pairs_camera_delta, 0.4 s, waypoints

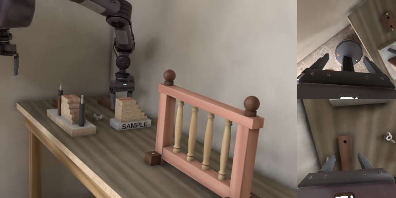R -129 32 1920, -7 97 23, -83 7 -55, 71. L -636 -121 1792, -7 97 24, 99 9 -10, 110. Base. Camera 540, 7 -97 -24

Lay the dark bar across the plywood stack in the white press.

R: position x=-1 y=+19 z=+4 rotation rx=+0.2 ry=+0.0 rz=-0.1 grip=-42 | L: position x=+0 y=+0 z=+0 rotation rx=+0.1 ry=+0.0 rz=+0.0 | base forward=+0 left=+0 turn_left=+0.0
